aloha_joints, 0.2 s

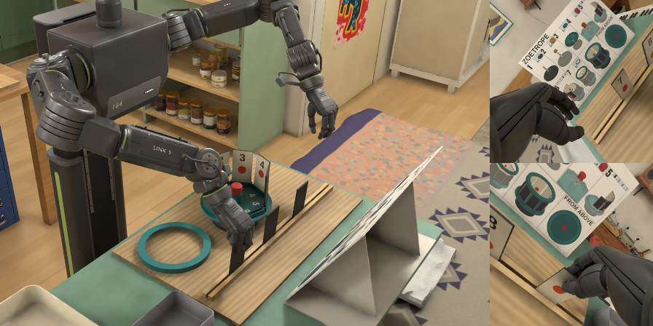R joints 103 37 -124 97 57 -48 79, 600 -163 96, 0 -1 -100, 100 1 0, 0, tips 12 35 105, 20 47 105, 5 46 106, -8 33 53, -17 33 48. L joints 119 58 -124 108 77 -47 42, 558 240 196, 0 0 -100, -97 25 0, 18, tips 12 -24 105, 20 -54 106, 5 -55 106, -8 -34 55, -18 -33 50. Torso joints 758. Base. Camera 1185 -995 943, -48 70 -53, 81 59 4
[2.069, 1.007, -2.156, 1.885, 1.346, -0.813, 0.736, 0.22, 0.012, -0.024, 0.105, 0.020, -0.054, 0.106, 0.005, -0.055, 0.106, -0.008, -0.034, 0.055, -0.018, -0.033, 0.050, 1.798, 0.643, -2.159, 1.696, 0.989, -0.846, 1.378, 0.00, 0.012, 0.035, 0.105, 0.020, 0.047, 0.105, 0.005, 0.046, 0.106, -0.008, 0.033, 0.053, -0.017, 0.033, 0.048, 0.758, 0.000, 0.000, 0.000]

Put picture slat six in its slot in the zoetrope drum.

[2.069, 1.008, -2.156, 1.886, 1.345, -0.813, 0.737, 0.22, 0.012, -0.024, 0.105, 0.020, -0.054, 0.106, 0.005, -0.055, 0.106, -0.008, -0.034, 0.055, -0.017, -0.033, 0.050, 1.846, 0.661, -2.145, 1.728, 1.036, -0.878, 1.348, 0.00, 0.014, 0.052, 0.098, 0.018, 0.039, 0.102, 0.004, 0.038, 0.101, -0.008, 0.034, 0.051, -0.017, 0.033, 0.047, 0.758, 0.000, 0.000, 0.000]
